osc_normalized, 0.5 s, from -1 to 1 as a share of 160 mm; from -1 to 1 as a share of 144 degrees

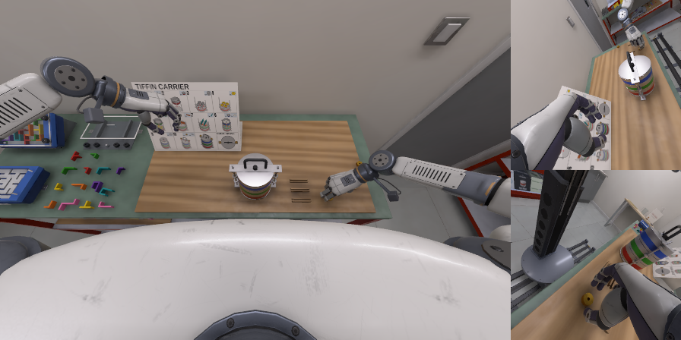R 335 -314 50, 0 1 -100, -27 96 1, 42, tips 15 18 124, 24 75 125, 6 75 125, -10 40 66, -21 39 59. L 467 271 305, 0 -1 -100, -47 88 -1, 28, tips 15 -25 124, 24 -68 125, 6 -69 125, -10 -40 66, -22 -40 59. Base. Head 0 63. Camera 113 -1 717, 45 0 -89, 0 -100 0

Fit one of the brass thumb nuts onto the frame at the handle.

[-0.001, 0.000, -0.039, -0.003, 0.000, -0.004, 0.26, -0.001, 0.026, 0.000, 0.000, -0.025, 0.000, 0.000, -0.032, 0.000, 0.000, 0.000, 0.000, 0.000, 0.000, 0.000, 0.000, 0.000, 0.000, 0.000, 0.000, 0.000, 0.40, 0.000, 0.000, 0.000, 0.000, 0.000, 0.000, 0.000, 0.000, 0.000, 0.000, 0.000, 0.000, 0.000, 0.000, 0.000, 0.000, 0.000, 0.000, 0.000, 0.000]
